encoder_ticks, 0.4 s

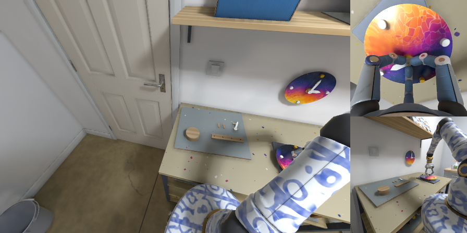R joints 35 39 -12 86 7 57 -75, 437 -358 57, -4 0 -100, 89 46 -3, 13, tips 0 -15 133, 11 7 132, -14 9 133. Torso joints 522. Base. Camera 16 171 685, 65 17 -74, 25 -97 0
2448,2497,1915,3021,2131,2702,1190,13,0,-15,133,11,7,132,-14,9,133,522,0,0,2048

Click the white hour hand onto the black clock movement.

2450,2514,1918,3021,2133,2687,1189,0,0,4,118,-10,-6,111,11,-6,110,522,0,0,2048
